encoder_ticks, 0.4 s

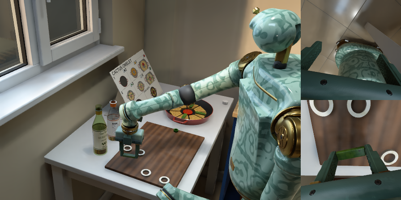R joints 56 23 -56 75 87 -114 -4, 538 -174 824, 1 -1 -100, -99 15 -1, 54. L joints 7 -2 -12 97 40 -122 53, 377 165 709, 0 0 -100, 0 -100 0, 110. Torso joints 337. Base. Camera 442 931 1662, 1 -89 -46, -100 -4 4
2688,2304,1413,2897,3040,755,1998,54,2130,2022,1915,3157,2500,664,2654,110,337,0,0,2048

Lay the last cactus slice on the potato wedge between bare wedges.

2626,2493,1453,3065,3110,744,2009,54,2130,2022,1915,3157,2500,664,2654,110,337,0,0,2048
